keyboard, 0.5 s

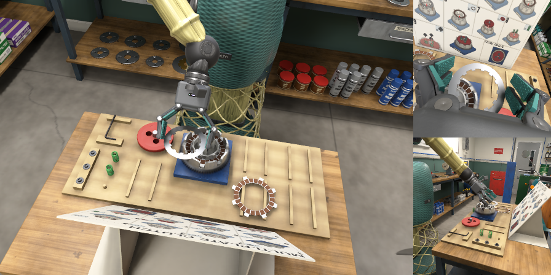R -10 610 470, -15 62 -77, -98 -1 19, 108. Camera 752, 6 78 63, 100 -8 0

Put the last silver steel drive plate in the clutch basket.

> d50 f9 w23 q2 x6
